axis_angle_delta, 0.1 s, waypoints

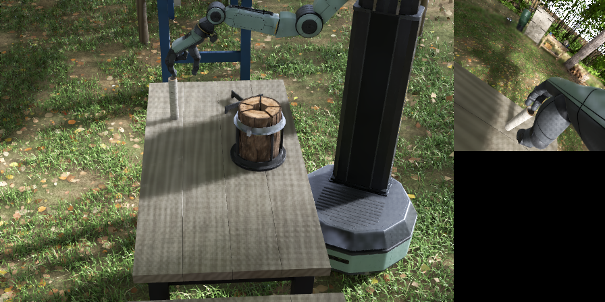R 374 -655 227, 1 -1 -100, 45 -89 1, 56, tips 20 19 148, 31 94 150, 8 93 150, -13 49 79. Base. Camera 2267 369 1412, -74 -33 -59, -41 91 0

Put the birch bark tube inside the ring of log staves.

position: -0.2 -5.0 -1.0; rotation: -0.16 -0.03 -0.99 9.2; gripper: 5.6; thumb: 0.0 0.0 0.0; index: 0.0 0.0 0.0; ring: 0.0 0.0 0.0
base: 0.0 0.0 0.0
